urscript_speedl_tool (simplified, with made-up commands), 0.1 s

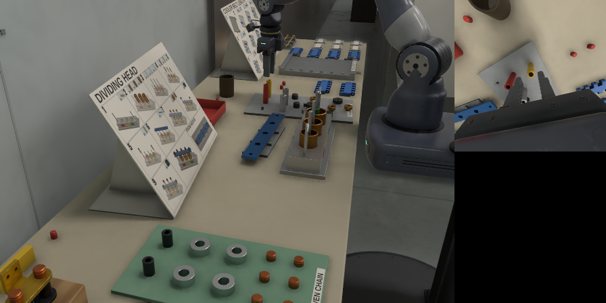R 138 451 1472, 1 100 0, 44 0 90, 32. Base. Camera 551, 0 46 89, 100 1 0

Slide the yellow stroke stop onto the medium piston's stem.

speedl(in_tool([-0.003, 0.009, 0.071, 0.00, 0.00, 0.00]), a=5)
rq_move(181)
set_base([0.000, 0.000, 0.00])
